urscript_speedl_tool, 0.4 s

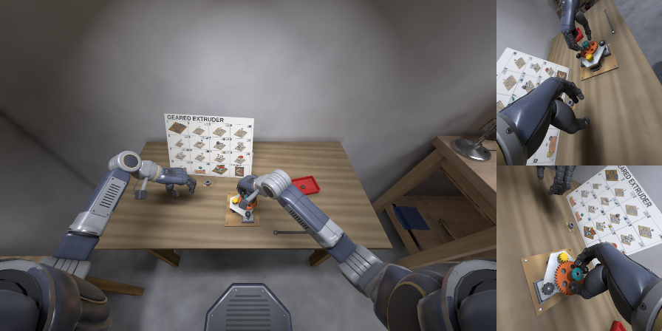R -3 628 358, 0 100 0, -65 0 76, 35, tips 15 22 124, 24 72 125, 6 72 125, -10 40 63, -21 39 59. L -258 606 367, 0 100 0, -94 0 -35, 39, tips 15 -20 124, 24 -74 125, 6 -73 125, -10 -40 66, -22 -39 60. Base. Head 0 50. Camera 733, 0 77 64, 100 0 0

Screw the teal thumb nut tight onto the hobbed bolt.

speedl(in_tool([0.002, 0.000, 0.001, 0.00, -0.03, -1.89]), a=5) # right
rq_move(160) # right
set_thumb([0.000, 0.000, 0.000]) # right
set_index([0.000, 0.000, 0.000]) # right
set_middle([0.000, 0.000, 0.000]) # right
set_ring([0.000, 0.000, 0.007]) # right
set_little([0.000, 0.000, 0.000]) # right
speedl(in_tool([0.000, -0.001, 0.000, 0.00, 0.00, 0.00]), a=5) # left
rq_move(152) # left
set_thumb([0.000, 0.000, 0.000]) # left
set_index([0.000, 0.000, 0.000]) # left
set_middle([0.000, 0.000, 0.000]) # left
set_ring([0.000, 0.000, 0.000]) # left
set_little([0.000, 0.000, 0.000]) # left
set_base([0.000, 0.000, 0.000])
set_head([0.00, 0.00])
